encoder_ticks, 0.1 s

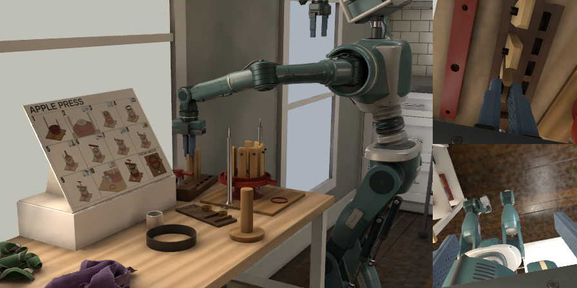R joints 156 38 -110 101 -37 104 -119, 313 -161 523, 0 0 -100, 0 -100 0, 110. L joints 91 55 -109 61 -80 74 -75, 532 468 123, 0 -1 -100, -98 -17 0, 10. Torso joints 420. Base. Camera -605 2162 601, 51 -84 -21, -86 -52 0
3819,2482,795,3202,1630,3228,689,110,3079,2678,809,2747,1134,2889,1191,10,420,0,0,2048

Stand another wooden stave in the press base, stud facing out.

3819,2483,795,3203,1630,3228,689,110,3097,2686,813,2759,1130,2909,1195,7,420,0,0,2048
